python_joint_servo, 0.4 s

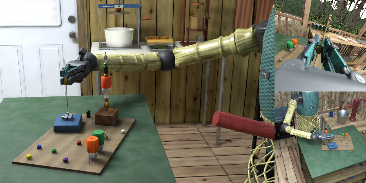R joints 66 36 118 80 145 35 -74, 946 -10 198, 31 95 0, 95 -31 0, 16. Torso joints 575. Camera 857 1235 531, -12 -95 -30, -99 13 0
arm.servo_j([1.152, 0.622, 2.052, 1.402, 2.538, 0.610, -1.292])
arm.gripper.move(0.016)
torso.move(0.575)

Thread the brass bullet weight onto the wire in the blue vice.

arm.servo_j([1.051, 0.596, 2.077, 1.357, 2.563, 0.635, -1.418])
arm.gripper.move(0.012)
